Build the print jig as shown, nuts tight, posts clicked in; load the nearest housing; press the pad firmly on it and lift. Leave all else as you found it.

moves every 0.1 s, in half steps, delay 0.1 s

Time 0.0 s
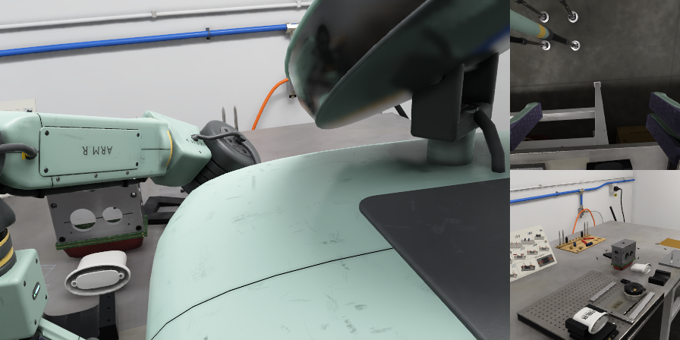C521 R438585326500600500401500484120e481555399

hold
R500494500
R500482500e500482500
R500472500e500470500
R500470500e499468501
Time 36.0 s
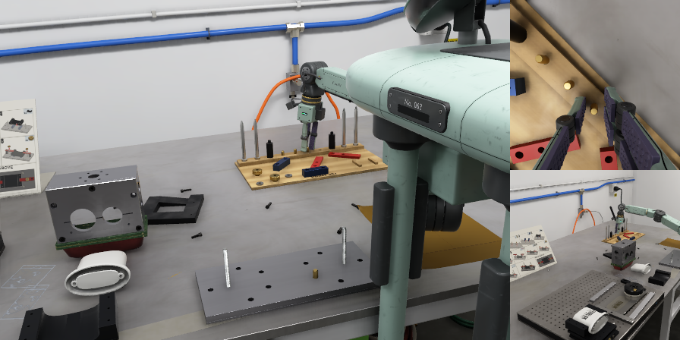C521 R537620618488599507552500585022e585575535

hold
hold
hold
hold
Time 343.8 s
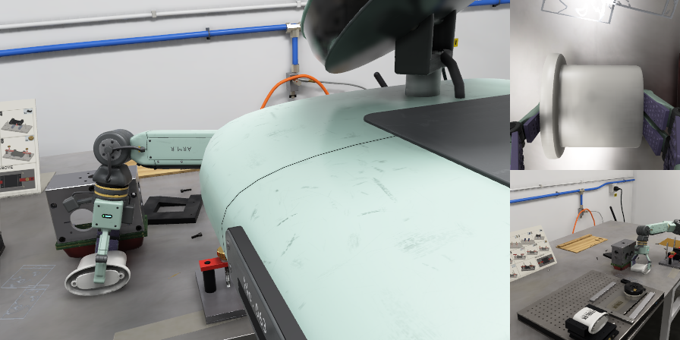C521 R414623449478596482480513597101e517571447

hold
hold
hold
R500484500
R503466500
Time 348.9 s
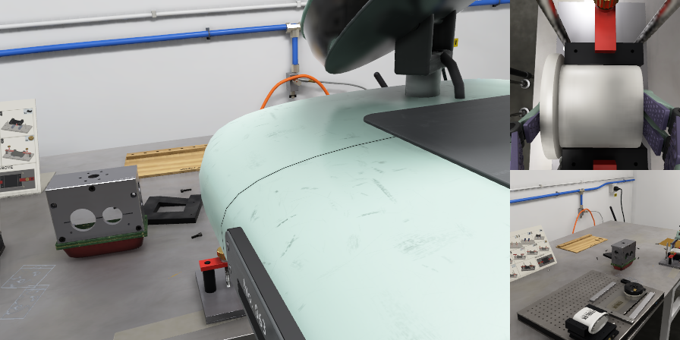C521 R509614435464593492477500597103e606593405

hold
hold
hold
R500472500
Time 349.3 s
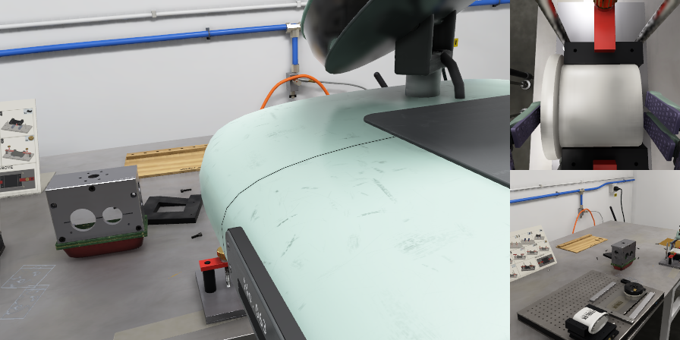C521 R509614435464593491477500597114e606593405

R496444501
R475436511
R449446524499500501497
R416458538500500503500
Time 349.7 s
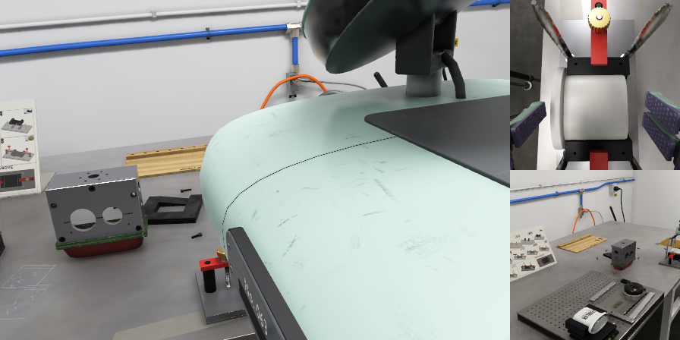C521 R505604436464593492477500597113e604587408

R395464548500500506500e426444577
R381462553500502506500
R382462554500502506500
R381462556500502506500
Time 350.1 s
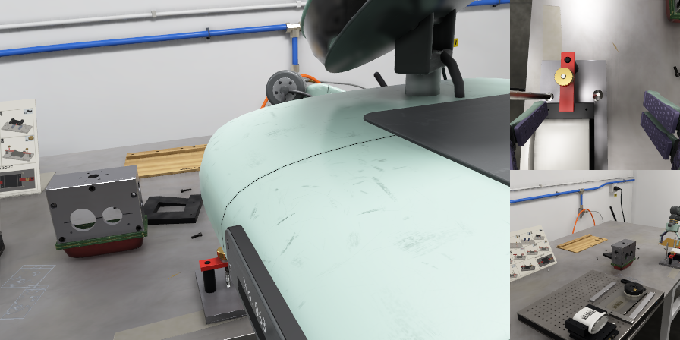C521 R483596446461592490478501597110e589576423

R381464556501502507500
R379462554501502507500
R382464554501502507500
R379464557501502507500
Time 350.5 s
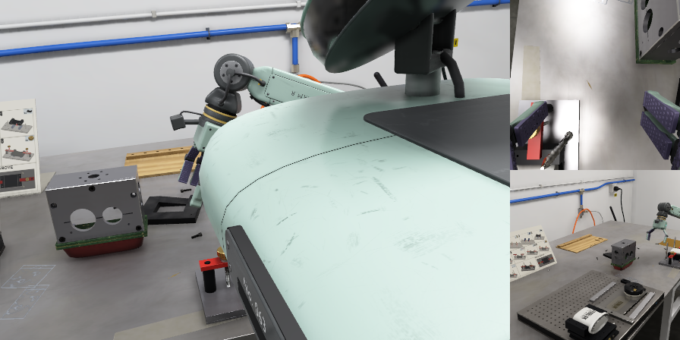C521 R459588458458590490478501598110e567568436

R381466556501502507500
R378464555501502507500
R379464557501502507500
R379464557501504507500
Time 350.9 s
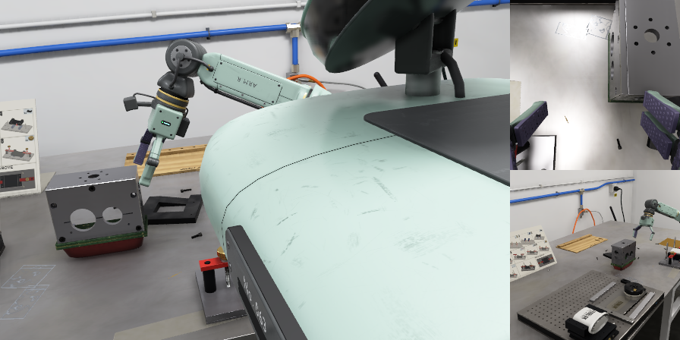C521 R434580469455588489479501598110e542563443

R384470556
R400490547501502504500
R419508538501502504500
R453514526
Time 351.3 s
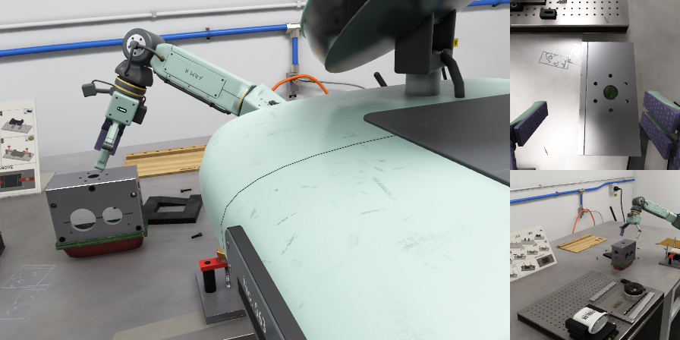C521 R411576479452587488479502598110e513561443

R484506512
hold
hold
hold
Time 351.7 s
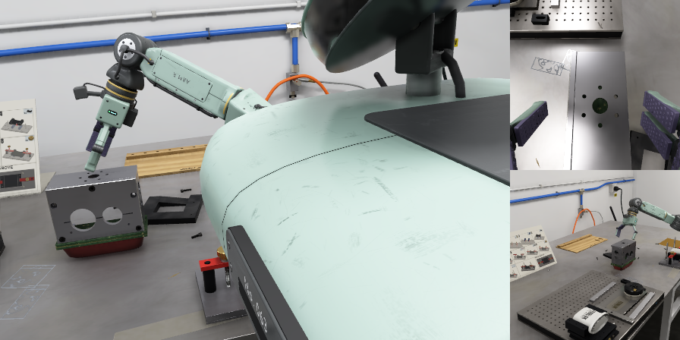C521 R408577481451587490480501598110e505562442

hold
R494522503
R487542504
R488556505
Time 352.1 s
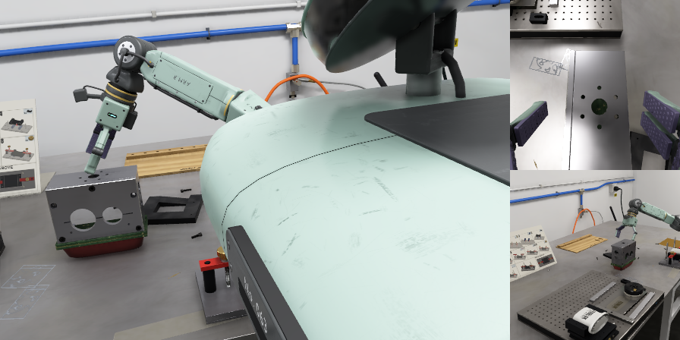C521 R407579481451587490480500598110e506562442

R494556503
R500554500
R501552499
R501536501
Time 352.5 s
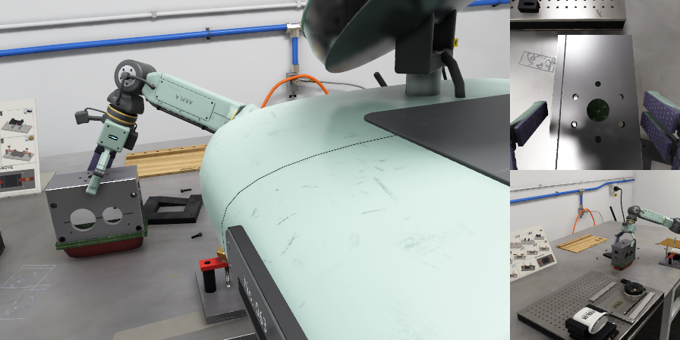C521 R406591482451587490480500598111e509568445

R500516500
R500502500
hold
R501500501500500500470
R500500500
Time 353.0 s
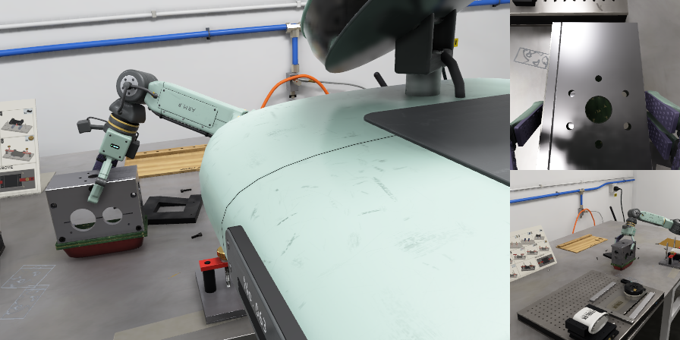C521 R406594482451587490480500598110e510570446

hold
hold
hold
hold
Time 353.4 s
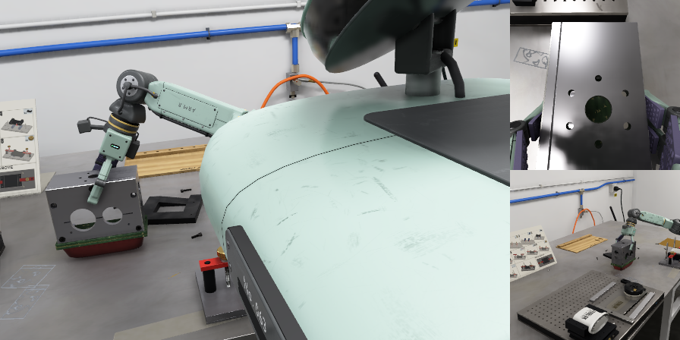C521 R406594482451587490480500598091e511570446

hold
hold
hold
hold
